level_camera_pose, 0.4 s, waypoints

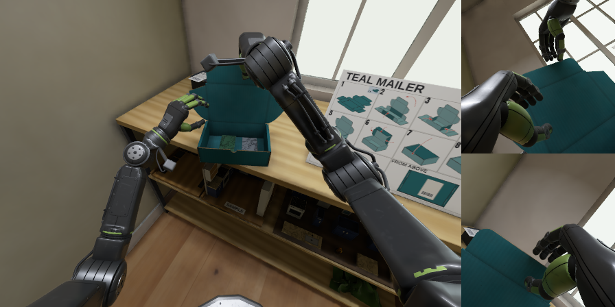R 38 181 538, -4 74 68, -3 -68 74, 38, tips 15 20 124, 21 73 126, 4 73 126, -13 74 121, -27 76 109. L -87 309 498, 65 31 70, -21 95 -23, 40, tips 15 -19 124, 21 -74 125, 4 -74 125, -12 -75 122, -27 -77 109. Base. Camera 1321, 0 70 72, 100 0 0
R510545385496574568497432574038t500500500i500500500m500500500r500500500l500500500 L478577375565531570479595477040t500500500i500500500m500500500r500500500l500500500 B500500500

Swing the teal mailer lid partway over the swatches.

R512550393496574568497432574038 L486577382i500501500m500501500
